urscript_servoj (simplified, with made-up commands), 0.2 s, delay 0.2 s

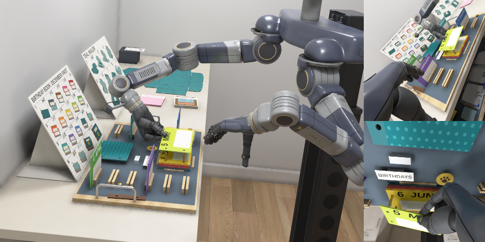R joints 17 78 -101 37 130 -102 74, 476 -63 97, -68 72 -12, -11 -26 -96, 0, tips 15 43 124, 16 54 125, 7 45 63, -10 42 56, -22 41 51. L joints 95 59 -63 104 106 -90 -50, 374 328 206, 14 -22 -97, -54 80 -26, 96, tips 15 12 123, 21 -106 124, 4 -106 125, -13 -107 122, -28 -104 102. Torso joints 560. Base. Camera 835 1600 763, -23 -91 -34, -97 22 7
right: servoj([0.2941, 1.3542, -1.7564, 0.6420, 2.2612, -1.7887, 1.2951])
right: rq_move(255)
right: set_thumb([0.015, 0.043, 0.124])
right: set_index([0.016, 0.054, 0.125])
right: set_middle([0.007, 0.045, 0.063])
right: set_ring([-0.010, 0.042, 0.056])
right: set_little([-0.022, 0.041, 0.051])
left: servoj([1.6592, 1.0270, -1.0925, 1.8167, 1.8568, -1.5754, -0.8732])
left: rq_move(0)
left: set_thumb([0.015, 0.012, 0.123])
left: set_index([0.021, -0.106, 0.124])
left: set_middle([0.004, -0.106, 0.125])
left: set_ring([-0.013, -0.107, 0.122])
left: set_little([-0.028, -0.104, 0.102])
set_torso([0.560])
set_base([0.000, 0.000, 0.0000])

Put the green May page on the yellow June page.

right: servoj([0.2602, 1.3175, -1.7480, 0.5723, 2.2424, -1.7907, 1.2019])
right: set_thumb([0.020, 0.068, 0.113])
right: set_index([0.021, 0.029, 0.112])
right: set_ring([-0.011, 0.042, 0.057])
right: set_little([-0.021, 0.041, 0.052])
set_base([0.000, 0.000, 0.0001])
